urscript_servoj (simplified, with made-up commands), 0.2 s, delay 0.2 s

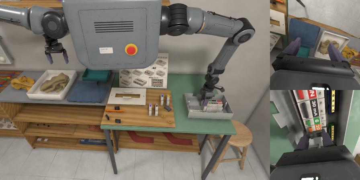R joints 44 78 -115 85 -19 -4 13, 191 -569 71, 0 0 -100, -99 11 0, 44. L joints -12 102 -5 128 -69 -1 129, 310 436 378, 0 0 -100, 0 100 0, 94. Torso joints 742. Base. Camera -668 -65 926, 77 0 -64, -2 -100 -3
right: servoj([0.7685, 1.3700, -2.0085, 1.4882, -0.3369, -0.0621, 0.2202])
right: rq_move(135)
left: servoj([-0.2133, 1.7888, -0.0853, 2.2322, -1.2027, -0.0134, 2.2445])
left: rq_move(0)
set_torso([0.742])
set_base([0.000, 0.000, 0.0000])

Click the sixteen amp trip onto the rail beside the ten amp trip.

right: servoj([0.7339, 1.3178, -2.0117, 1.4272, -0.3026, -0.0441, 0.2347])
right: rq_move(162)
left: servoj([-0.2002, 1.7903, -0.0963, 2.2313, -1.2034, -0.0104, 2.2416])
set_base([0.000, 0.000, 0.0001])
